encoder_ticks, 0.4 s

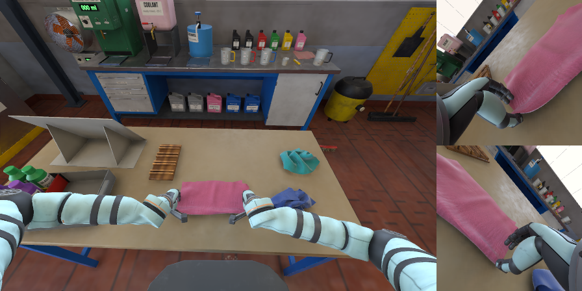R joints 27 37 -65 116 33 -99 107, 360 -106 876, 0 -1 -100, 100 -1 0, 31, tips 13 18 104, 18 61 105, 4 61 105. L joints 46 53 -86 120 34 -84 121, 364 163 876, -1 0 -100, -100 1 1, 31, tips 12 -17 104, 18 -61 105, 3 -62 105. Torso joints 372. Base. Head 0 45. Camera 85 1 1504, 69 0 -72, 0 -100 0
2360,2466,1311,3373,2419,923,3271,31,13,18,104,18,61,105,4,61,105,2568,2648,1065,3411,2432,1091,3422,31,12,-17,104,18,-61,105,3,-62,105,372,0,0,2048,2049,2560

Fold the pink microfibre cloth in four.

2356,2471,1317,3389,2426,916,3272,30,13,18,104,18,61,105,4,61,105,2568,2656,1069,3428,2439,1079,3426,31,12,-17,105,18,-61,105,3,-61,105,372,0,0,2048,2049,2560
